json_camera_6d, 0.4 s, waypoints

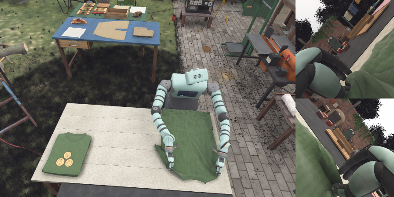R 161 511 1365, -14 95 28, 11 30 -95, 19, tips 12 23 104, 17 55 105, 4 54 105. L 508 541 1359, -19 93 31, 25 -26 93, 22, tips 12 -21 105, 18 -56 106, 3 -56 105. Base. Camera 1372, 4 -68 -73
{"right": {"position": [0.161, 0.511, 1.365], "rotation": [0.984, 0.098, 0.147, 0.112, 0.297, -0.948], "gripper": 0.019, "thumb": [0.012, 0.023, 0.104], "index": [0.017, 0.055, 0.105], "middle": [0.004, 0.054, 0.105]}, "left": {"position": [0.508, 0.541, 1.359], "rotation": [-0.951, -0.252, 0.181, 0.246, -0.259, 0.934], "gripper": 0.022, "thumb": [0.012, -0.021, 0.105], "index": [0.018, -0.056, 0.106], "middle": [0.003, -0.056, 0.105]}, "base": [0.000, 0.000, 0.000]}

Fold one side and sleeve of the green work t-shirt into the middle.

{"right": {"position": [0.162, 0.509, 1.362], "rotation": [0.984, 0.096, 0.149, 0.111, 0.318, -0.942], "gripper": 0.029, "thumb": [0.012, 0.017, 0.104], "index": [0.017, 0.062, 0.105], "middle": [0.004, 0.062, 0.105]}, "left": {"position": [0.508, 0.539, 1.356], "rotation": [-0.951, -0.252, 0.181, 0.250, -0.275, 0.928], "gripper": 0.029, "thumb": [0.013, -0.017, 0.105], "index": [0.018, -0.062, 0.106], "middle": [0.003, -0.062, 0.105]}, "base": [0.000, 0.000, 0.000]}
